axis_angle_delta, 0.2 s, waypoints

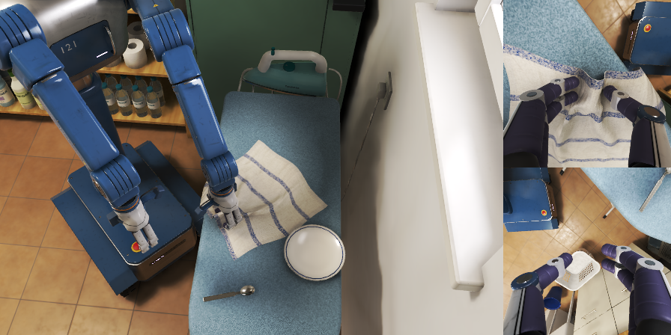R 619 -150 1062, 0 0 -100, 100 0 0, 40, tips 0 -29 146, 12 28 146, -12 28 146. L 632 77 896, 1 0 -100, -100 0 -1, 34, tips 0 31 145, 12 -19 146, -12 -20 146. Camera 1171 -270 2063, -44 36 -82, 64 77 0

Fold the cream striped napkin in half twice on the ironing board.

right position: 0.0 0.0 0.1; gripper: 4.0; thumb: 0.0 0.0 0.0; index: 0.0 0.0 0.0; middle: 0.0 0.0 0.0
left position: 0.0 0.0 -0.2; rotation: 0.17 -0.33 0.93 0.3; gripper: 1.1; thumb: 0.0 -1.7 -0.3; index: 0.0 0.7 -0.2; middle: 0.0 0.8 -0.2
